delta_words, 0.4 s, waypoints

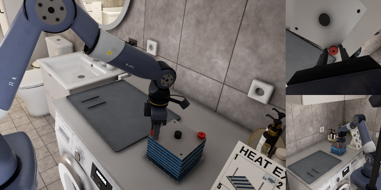R 69 491 571, -1 100 -1, 5 -1 -100, 38. Base. Camera 618, 3 51 86, 100 -5 0

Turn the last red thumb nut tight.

R right 0 tipaway 0 close 38 B500500500
